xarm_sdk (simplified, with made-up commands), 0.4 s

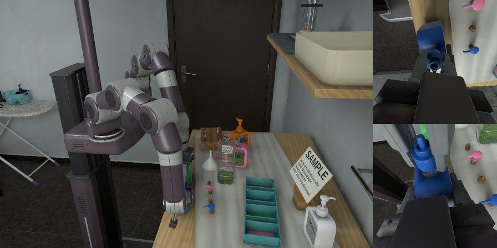R 331 -198 75, -10 87 -49, 99 12 0, 58. L 330 -185 137, 0 0 -100, 96 -27 0, 31. Base. Camera 518 -1069 742, -16 90 -40, 99 17 -3
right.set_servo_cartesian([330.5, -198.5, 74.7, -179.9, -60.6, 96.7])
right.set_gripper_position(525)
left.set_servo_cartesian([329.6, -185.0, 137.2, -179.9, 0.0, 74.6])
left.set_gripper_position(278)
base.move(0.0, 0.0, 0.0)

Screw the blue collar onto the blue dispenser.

right.set_servo_cartesian([330.7, -198.6, 74.7, -179.9, -60.7, 96.7])
right.set_gripper_position(434)
left.set_servo_cartesian([329.2, -184.9, 136.3, -180.3, -0.2, 98.2])
left.set_gripper_position(0)
